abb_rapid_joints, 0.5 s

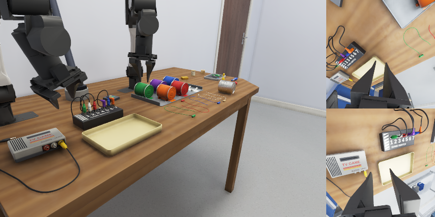R joints 5 10 95 73 68 3, 338 -212 125, 0 37 -93, -3 93 37, 46. L joints 37 21 76 76 86 -18, 344 88 135, 6 -14 -99, 82 57 -3, 24. Camera 878 -446 314, -59 72 -36, 77 64 3
T_ROB_R: MoveAbsJ [4.6,10.4,94.9,72.7,68.2,3.5], vmax, fine, tool0;
T_ROB_R: g_MoveTo 46.0;
T_ROB_L: MoveAbsJ [36.8,20.8,75.8,75.8,85.6,-18.0], vmax, fine, tool0;
T_ROB_L: g_MoveTo 24.0;

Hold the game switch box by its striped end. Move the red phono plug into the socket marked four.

T_ROB_R: MoveAbsJ [7.3,4.1,111.8,59.9,59.8,7.4], vmax, fine, tool0;
T_ROB_L: MoveAbsJ [53.4,24.5,69.9,74.9,83.7,-28.5], vmax, fine, tool0;
